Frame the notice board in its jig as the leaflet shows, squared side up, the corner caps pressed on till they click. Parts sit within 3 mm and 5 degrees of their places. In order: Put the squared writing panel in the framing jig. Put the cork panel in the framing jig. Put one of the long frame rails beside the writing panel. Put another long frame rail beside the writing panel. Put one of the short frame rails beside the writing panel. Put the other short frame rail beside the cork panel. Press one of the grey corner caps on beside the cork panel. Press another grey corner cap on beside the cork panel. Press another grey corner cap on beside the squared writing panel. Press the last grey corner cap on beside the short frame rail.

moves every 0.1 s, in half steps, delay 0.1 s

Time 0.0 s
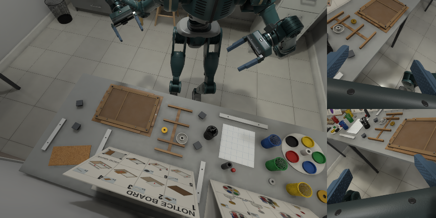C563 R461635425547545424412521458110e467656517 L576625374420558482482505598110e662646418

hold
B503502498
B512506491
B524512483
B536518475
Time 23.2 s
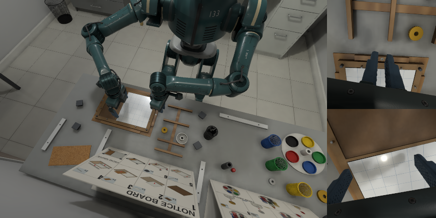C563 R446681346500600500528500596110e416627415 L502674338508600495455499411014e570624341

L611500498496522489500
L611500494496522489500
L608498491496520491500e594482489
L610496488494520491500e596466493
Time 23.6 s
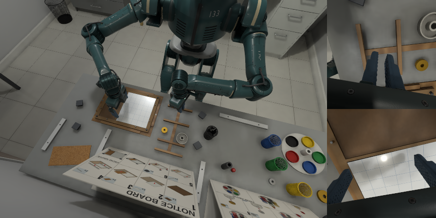C563 R446681346500600500528500596110e416627415 L523673337513599490443499418014e590624336

L607492485494522491500e591464500
L607488483494522491500
L606488479494520491500
L605486473492520491500
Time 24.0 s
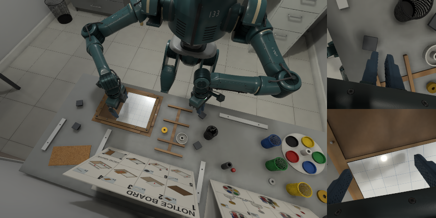C563 R446681346500600500528500596110e416627415 L549671334517597482429499430014e612617336

L604486469492522491500
L602486467492522491500
L599488466493520493500
L599488462491520494500
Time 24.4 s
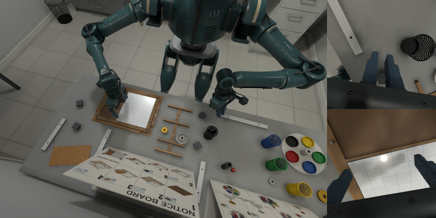C563 R446681346500600500528500596110e416627415 L572668327519594473418500442014e634613344

L596486458491520494500
L590486457491520496500
L574490462493516495500
L556492472493512497500
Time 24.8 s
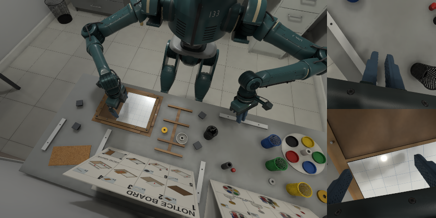C563 R446681346500600500528500596110e416627415 L592665318518592464411500455014e652610358

R500500500 L528496485
L508498497500502498500
L500500498
hold
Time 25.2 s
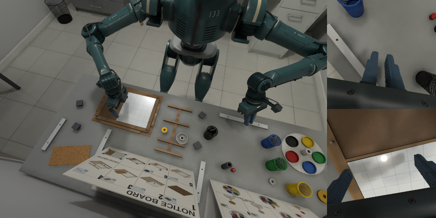C563 R446681346500600500528500596110e416627415 L598665315518591462409500459014e658609364

hold
L500500502 B501498501
B502493504
B503487507
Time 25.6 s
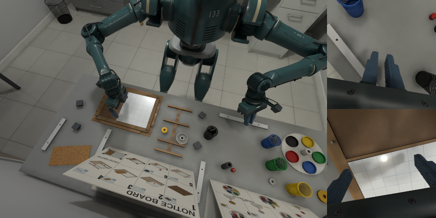C563 R445681346500600500528500596110e416627415 L597665315518591462409500459014e657609364

B505481509
B507476511
B508473513
B508470515
